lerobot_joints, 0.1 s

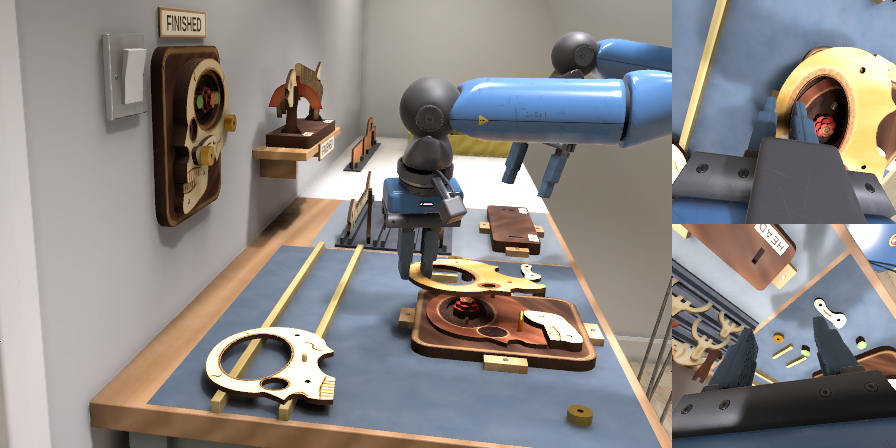R joints -13 -26 124 0 -82 -41, 325 -158 135, 26 6 -97, -79 58 -17, 62. L joints 0 8 81 14 -86 -75, 493 161 74, 4 -24 -97, -97 -26 2, 19. Torso joints 845. Camera 454 1082 371, 15 -95 -25, -99 -17 3
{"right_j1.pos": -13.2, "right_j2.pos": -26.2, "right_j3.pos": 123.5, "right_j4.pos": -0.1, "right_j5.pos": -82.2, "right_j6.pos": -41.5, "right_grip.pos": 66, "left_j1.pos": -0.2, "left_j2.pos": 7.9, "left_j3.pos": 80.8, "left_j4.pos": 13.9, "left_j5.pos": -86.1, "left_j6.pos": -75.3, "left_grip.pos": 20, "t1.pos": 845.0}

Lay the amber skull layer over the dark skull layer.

{"right_j1.pos": -13.2, "right_j2.pos": -26.1, "right_j3.pos": 123.5, "right_j4.pos": -0.1, "right_j5.pos": -82.2, "right_j6.pos": -41.4, "right_grip.pos": 66, "left_j1.pos": 0.5, "left_j2.pos": 7.0, "left_j3.pos": 81.8, "left_j4.pos": 15.7, "left_j5.pos": -88.2, "left_j6.pos": -84.4, "left_grip.pos": 15, "t1.pos": 845.0}
